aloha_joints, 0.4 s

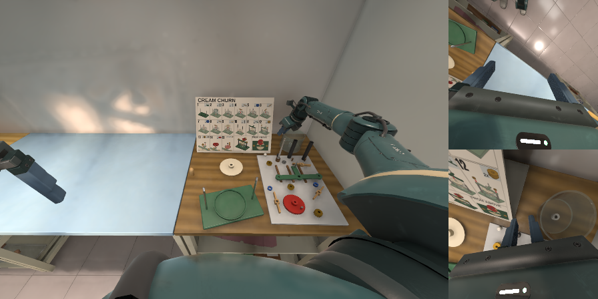R joints 72 56 -77 35 -83 59 -29, 585 -594 981, 40 2 -91, 6 -100 0, 23. L joints 113 57 -84 122 -65 104 -111, 338 215 1229, 0 0 -100, 0 100 0, 110. Torso joints 504. Base. Camera 106 -34 1440, 69 -31 -66, -41 -91 0
[1.979, 0.993, -1.459, 2.134, -1.128, 1.823, -1.929, 1.00, 1.248, 0.969, -1.339, 0.610, -1.446, 1.028, -0.506, 0.21, 0.504, 0.000, 0.000, 0.000]

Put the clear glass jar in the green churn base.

[1.980, 0.991, -1.458, 2.136, -1.127, 1.823, -1.925, 1.00, 1.249, 0.972, -1.340, 0.614, -1.448, 1.029, -0.505, 0.21, 0.504, -0.005, -0.012, -0.002]
